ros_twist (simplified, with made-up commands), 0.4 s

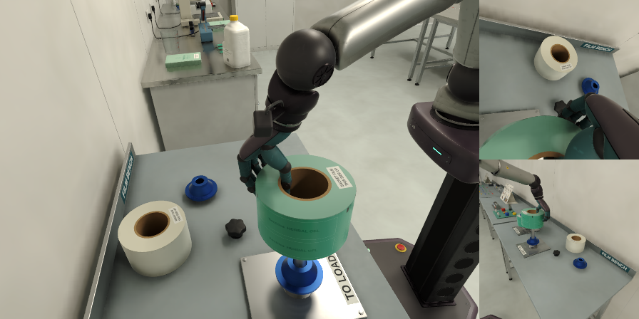R 588 276 270, -28 17 -95, 81 -50 -32, 38, tips 15 22 123, 20 76 126, 4 74 126, -13 69 121, -28 69 109. Base. Camera 637 676 637, 1 -80 -59, -100 4 -6

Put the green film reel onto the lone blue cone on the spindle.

twist: {linear: {x: -0.008, y: 0.003, z: -0.043}, angular: {x: 0.00, y: 0.00, z: 0.04}}
gripper: {position: 0.023}
thumb: {thumb_x: -0.003, thumb_y: 0.000, thumb_z: 0.002}
index: {index_x: 0.000, index_y: 0.000, index_z: 0.000}
middle: {middle_x: 0.000, middle_y: -0.002, middle_z: 0.000}
ring: {ring_x: 0.000, ring_y: 0.000, ring_z: 0.000}
little: {little_x: 0.000, little_y: 0.000, little_z: 0.000}
cmd_vel: {linear: {x: 0.000, y: 0.000}, angular: {z: 0.000}}
